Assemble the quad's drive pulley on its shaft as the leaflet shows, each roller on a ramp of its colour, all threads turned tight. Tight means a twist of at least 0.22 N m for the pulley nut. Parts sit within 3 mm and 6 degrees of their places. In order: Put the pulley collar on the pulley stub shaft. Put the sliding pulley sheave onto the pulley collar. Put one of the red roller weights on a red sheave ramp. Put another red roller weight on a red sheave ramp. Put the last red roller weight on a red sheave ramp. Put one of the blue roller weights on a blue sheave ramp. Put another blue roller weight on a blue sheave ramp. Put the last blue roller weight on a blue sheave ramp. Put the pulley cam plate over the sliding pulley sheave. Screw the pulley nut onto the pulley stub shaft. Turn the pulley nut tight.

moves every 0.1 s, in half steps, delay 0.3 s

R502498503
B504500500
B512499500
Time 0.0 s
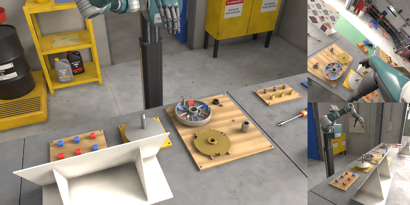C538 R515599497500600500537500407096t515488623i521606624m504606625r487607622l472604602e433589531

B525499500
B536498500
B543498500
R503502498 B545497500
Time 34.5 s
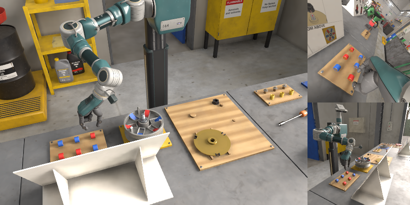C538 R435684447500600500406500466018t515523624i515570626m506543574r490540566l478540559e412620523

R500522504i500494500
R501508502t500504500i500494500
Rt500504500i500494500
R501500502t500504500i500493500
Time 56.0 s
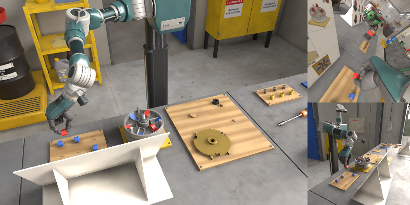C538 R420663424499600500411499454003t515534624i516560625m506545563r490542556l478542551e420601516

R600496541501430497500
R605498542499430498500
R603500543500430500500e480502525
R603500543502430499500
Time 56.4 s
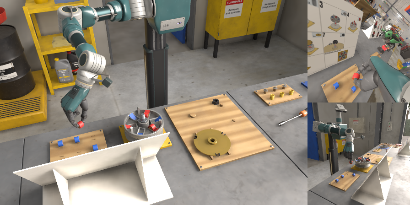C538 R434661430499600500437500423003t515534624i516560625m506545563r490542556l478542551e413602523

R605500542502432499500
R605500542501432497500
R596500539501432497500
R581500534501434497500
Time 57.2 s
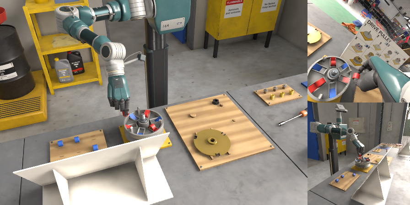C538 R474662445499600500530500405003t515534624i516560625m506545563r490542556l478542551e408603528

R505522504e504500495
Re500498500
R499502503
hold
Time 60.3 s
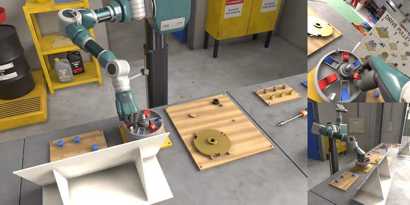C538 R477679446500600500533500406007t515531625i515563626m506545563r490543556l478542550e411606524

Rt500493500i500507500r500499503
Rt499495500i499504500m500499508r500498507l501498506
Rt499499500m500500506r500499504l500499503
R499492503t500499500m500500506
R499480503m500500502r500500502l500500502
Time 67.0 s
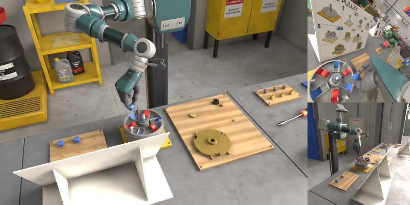C538 R478664456499600499434499425005t515532624i516558625m507545564r490542556l478542551e423597514

hold
hold
hold
hold
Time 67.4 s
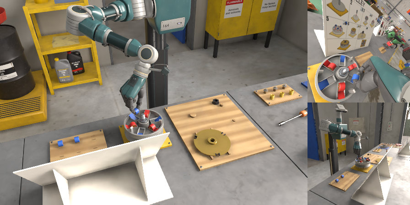C538 R479670457500600500435500424005t515532624i516558625m507545564r490542556l478542551e424599513

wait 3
R500506500
R499516498
R499530498t506535483m500500499r500501500
R500534500
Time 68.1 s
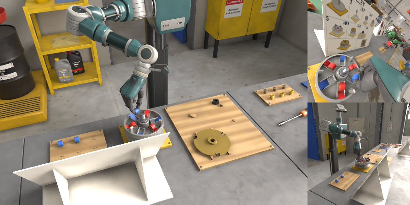C538 R479670457500600500435500424005t515532624i516558625m507545564r490542556l478542551e424599513

R501530502
R499520503
hold
hold
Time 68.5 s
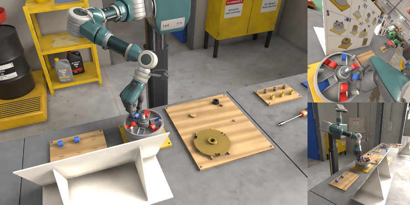C538 R479677456500600500435500424004t515532624i516558625m507545563r490543556l478542551e425601512

hold
R501500502t502519494i503482493
Rt500499500i500499500
Ri500501500
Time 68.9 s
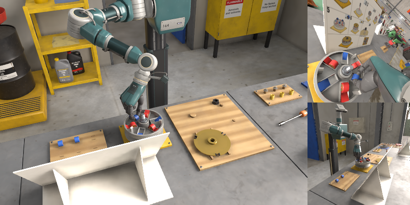C538 R478678456500600500435500424004t515532624i516558625m507545563r490543556l478542551e425602512

R502500503t500499500i500501500
Rt500499499i500502499
Rt500498499i500502499
Rt500493500i499510500m500499504r500499504l500498503
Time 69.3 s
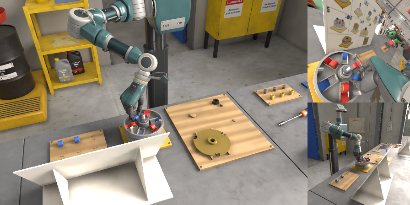C538 R478678456500600500435500424008t515529624i516560626m507545563r490543556l478542551e425602512

Rt500494500i499509500
Rt500497501i500506500m500498505r500498507l501498506
R501492502i500502500m500500506r500500504l501500504
R501482502m499500506r500501503l501500502
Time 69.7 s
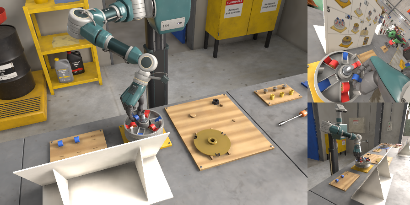C538 R479678456500600500435500424017t515524624i515568625m507544566r490542559l478540553e425602512

R501460502m499501505r500500502l500500502
R499434503
R477428498500504500500
R441442490500514500500m500500501r500499501l500500501e465486531
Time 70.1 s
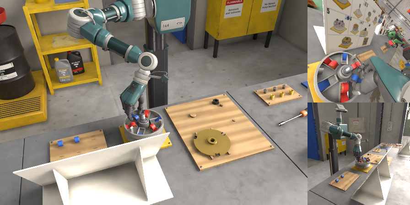C538 R479676456500600500435500424018t515523624i515570625m506543572r490542563l479540557e425601512

R406468479500524500500
R387492475500528500500r500499501l501500501
R380508475500528500500r500500501
R380514475498530501500r500500501
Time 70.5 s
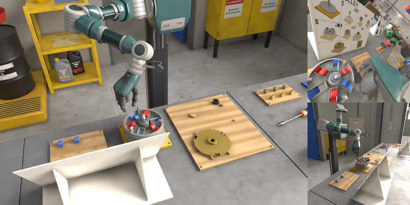C538 R468663454500600500429500430018t515524625i515570626m506543574r490541565l478540559e418598518

R381514473499532503500
R381518473499536503500e487510513
R387526475498532501500e493506507
R399538479498526501500e497510502
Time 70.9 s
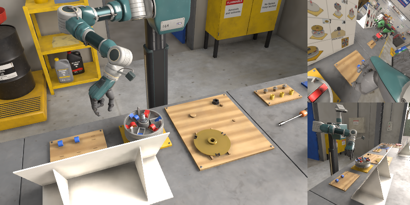C538 R446666449500600500417500444018t515524625i515570626m506543574r490540566l479540559e412602523

R422548485498516501500e497524499
R452554492e501526494
R477548498498502501500
R494534502
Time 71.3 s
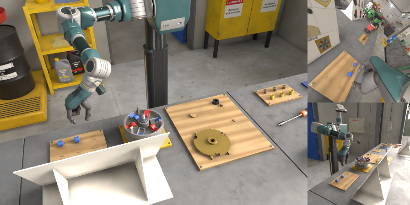C538 R423673443500600500407500463018t515524625i515570626m506543574r490540566l479540559e410605526

R501518502
R502506503
R501500502500500500500
hold
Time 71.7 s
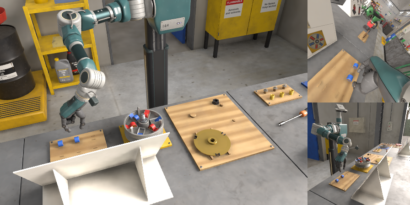C538 R420681442500600500407500464018t515524625i515570626m506543574r490540566l479540559e410607525

hold
R502498503
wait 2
R501506502500504500500
R500516500500510500500
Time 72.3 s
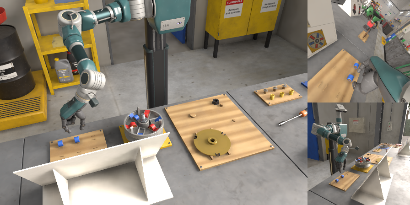C538 R420682442500600500407500464018t515524625i515570626m506543574r490540566l479540559e411607525

R499536498500510500500
R497548499500508500500t500503500i500497500
R499546503t500505500i500495500
R499530503t500505500i500494500
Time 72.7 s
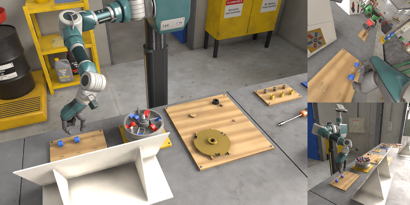C538 R419685441500600500405500468018t515524625i515570626m506543574r490540566l479540559e412608522

R500514504t500505500i500494500
Rt500505500i500494500
Rt500504500i501494500
Rt500505500i501494500
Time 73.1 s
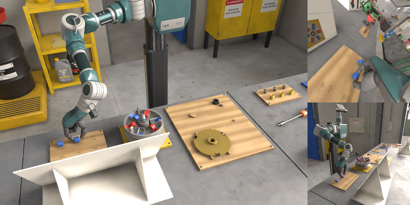C538 R419693441500600500405500470010t515529625i515565626m506543574r490540566l479540559e414610521

Rt500507498i501492498
Rt502520492i503480491m500500498r500500498l500500498
Rt504532485i506468483m500500497r500500497
Rt505535483i507467482m500500497l501500497
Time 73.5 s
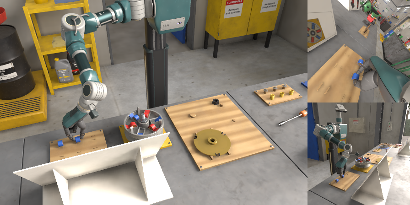C538 R419693442500600500405500470006t515531625i516561626m506543574r490540566l479540559e414610521

Rt504535483m500500497r500500497
Rm500500497r500500497l501500498
Ri507467482m500500497l500500498
R501492502m500500497r500500497l500500498
R501480502
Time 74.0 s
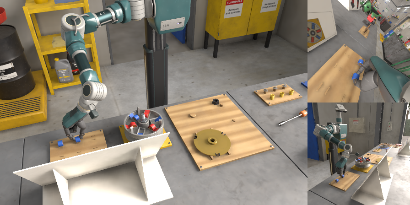C538 R419693441500600500405500470003t515533624i516559625m506544571r490540563l479540556e414610521

R502458503m500500497r500501497l500501498
R502434503
R511410502m500500497r500501498l500501498
R524392501
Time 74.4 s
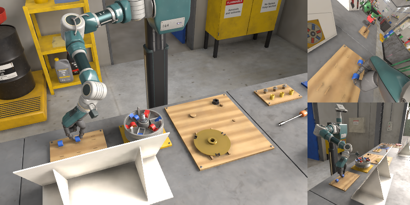C538 R419691441500600500405500470003t515533624i516559625m506544567r490540560l479540554e414610521

R550394501500506500500
R578410500500516500500m500501498r500501499l500501499e535468466
R605440497501524502500e560466445
R623466496501530502500e579474434
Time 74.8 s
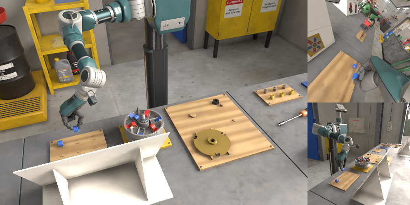C538 R422672441500600500405500470003t515533624i516559625m506544564r490541557l478541552e412605523

R628488497501530502500t505534484r499501499e589484432
R629496498500528500500
R627498498500526500500
R628498500500526500500
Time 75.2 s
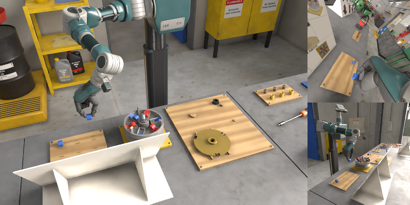C538 R440661441500600500401500484004t515533624i516559625m506545562r490542556l478542551e421600515

R625500499500528500500e610498454
R616502500499528498500e610496461
R592516499499522498500e590506474
R559534500e562518482
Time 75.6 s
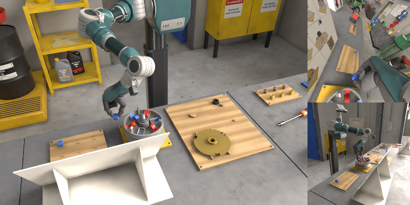C538 R469661440499600500400499506004t515533624i516559625m506545562r490542556l478542551e446599501

R527542502e535524487
R508534502500500500500
R502520503
hold
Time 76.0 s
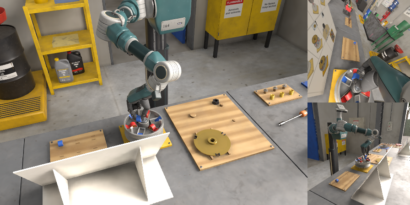C538 R485665439500600500402500518004t515533624i516559625m506545562r490542556l478542551e459600498

hold
hold
hold
R499498503
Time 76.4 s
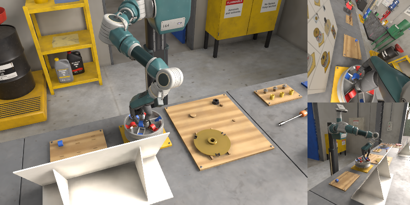C538 R486670439500600500402500518004t515533624i516559625m506545562r490542556l478542551e460602497

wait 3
R499506503
R498514504
R498528504500498500500
R498532504
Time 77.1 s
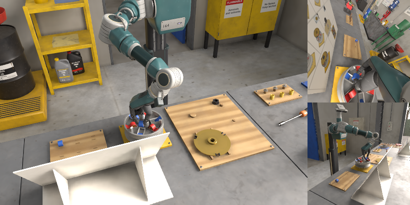C538 R486670439500600500402500518004t515533624i516559625m506545562r490542556l478542551e460602497

R498530504
R499518503
R502508503
R502502503
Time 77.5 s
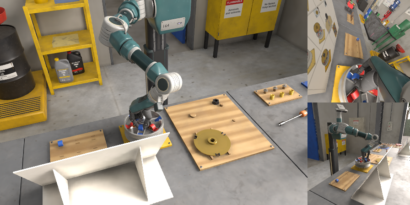C538 R485676439500600500401500517004t515533624i516559625m506545562r490542556l478542551e460605497

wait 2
Rt502518493i503482493
R500500504t500499500i500499500
Ri500501500
Rt500499500i500501500
Rt500499500i500502500
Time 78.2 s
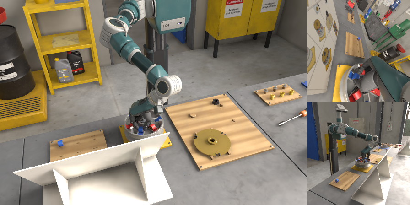C538 R485678439500600500401500517005t515533624i516560625m506545562r490542556l478542551e460606497

Rt500498500i500502500
Rt500493500i499508500m500499504r500500503l500499503
Rt500494500i499506500r500499504
Rt500496500m500499508r500498507l501498506
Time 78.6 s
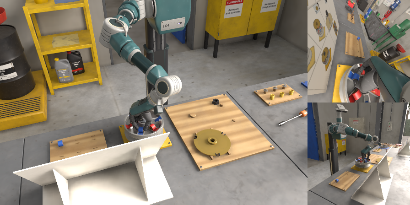C538 R485678439500600500401500517008t515530624i515562626m506545562r490542556l478542551e460606497

Ri500501500m500500505l500499503
R501492502t500499500i500501500m500500503r500500504l500500503
R501480502m500500502r500500502l500500502
R499456503m500500502r500500502
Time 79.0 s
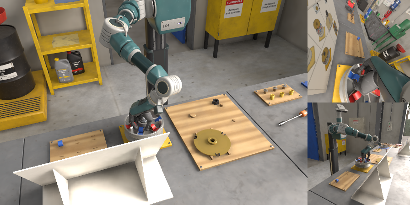C538 R485678439500600500401500517017t515524624i515569626m506544567r490541560l478541554e460606497

R496428505m500500502r500500502
R469424503500496500500m500500502r500500502l501500501
R426446502500486500500m500500502
R387476501500478500500m500500502
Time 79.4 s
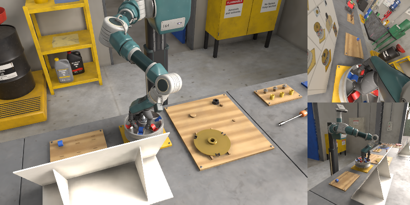C538 R485674439500600500401500517018t515524624i515570626m506543571r490541564l478540558e460604497

R370496500500476500500l500499501
R370508500500476500500
R371510499500474500500
R371510499498474501500
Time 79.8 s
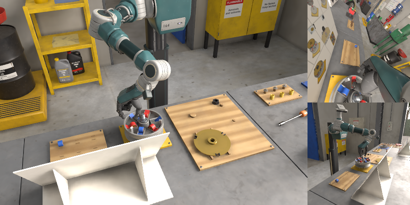C538 R472663439500600500400500509018t515524624i515570626m506543573r490541566l479540559e447598501

R370508500498476501500
R368512501498474501500
R370512500500472500500e434514556
R375520501500472500500e446516549
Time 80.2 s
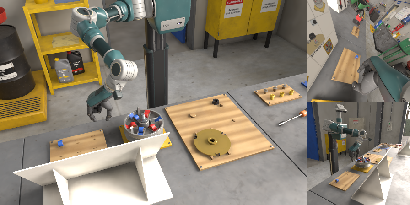C538 R442665438500600500401500489018t515524624i515570626m507543574r490541566l478539560e424600513

R387532501498476501500e456526542
R408544501498484501500e471532528
R439554501498492501500
R471552502
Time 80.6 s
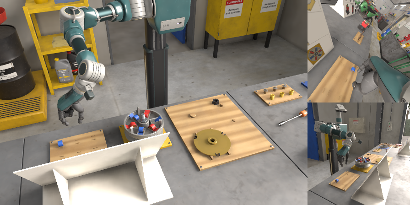C538 R416669437501600501404501470018t515524624i515570626m507543574r490541566l478539560e412604523

R492538503
R499520503
R502508503
hold
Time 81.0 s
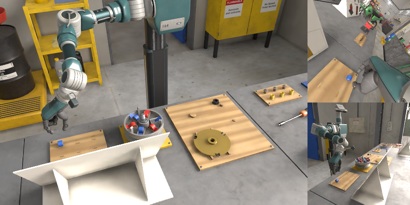C538 R404679437500600500406500465018t515524624i515570626m506543574r490541566l478539560e410607525

hold
hold
hold
R498508501500504500500
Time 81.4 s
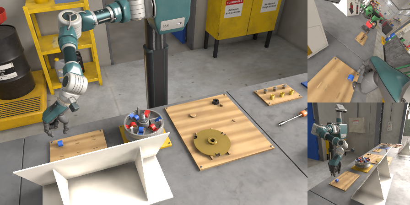C538 R404682437500600500406500465018t515524624i515570626m506543574r490541566l478539560e411608525

R497520499500508500500
R497538499
R498548501500504500500t500502500i500495499
R499542503t500505500i500493499
R499528503i500494500
R500512504t500504500i500496500
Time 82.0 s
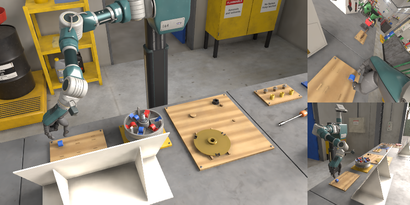C538 R404686436500600500405500469018t515524624i515570626m506543574r490541566l478539560e412609522

Rt500504500i500496500
Rt500504500i501495500
Rt500504500i501495500
Rt500500499i500499500
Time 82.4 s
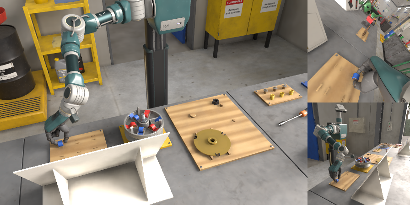C538 R403693436500600500405500469010t515528624i515564625m507543574r490541566l478539560e414611521

Rt501513496i502487495m500500499r500500498l501500499
Rt503526490i505475489m500500497r500500497l501500497
Rt504535484i506467482
Rm500500497r500500497l501500497
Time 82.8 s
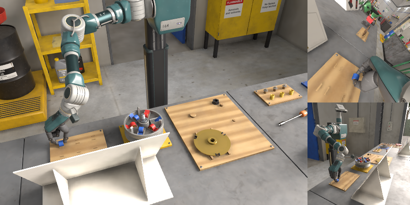C538 R403693436500600500405500469007t515530624i516561626m506543574r490541566l478539560e414611521

Rm500500497r500500497l501501497
Rm500500497
R502492503i506467482m500500497r500500497l500500498
R501480502t505533485m500500497l500500498
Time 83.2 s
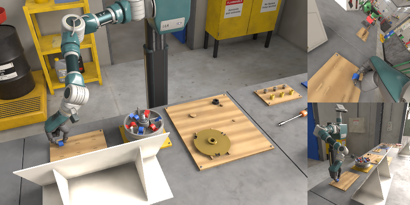C538 R403693436500600500405500469003t515533623i517559625m507543570r490540563l479539556e414611521

R501458502
R502432503m500500497r500501497l500501498
R510406505
R526390507
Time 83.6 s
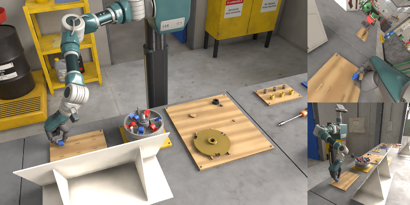C538 R403691436500600500405500469003t515533624i516559625m507544567r490540560l479540554e414611521

R545396512500494500500m500501498r500501499l500501499
R561418514501482502500
R573446515501466502500
R582468517500450500500r500501499e483494522
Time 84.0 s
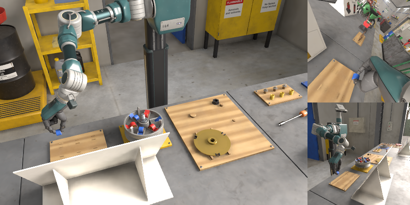C538 R407672437500600500405500469003t515533624i516559625m507544564r490541557l479541552e410606526

R596482520500438500500
R610492525502436499500
R623496526502436499500
R629500525501438497500
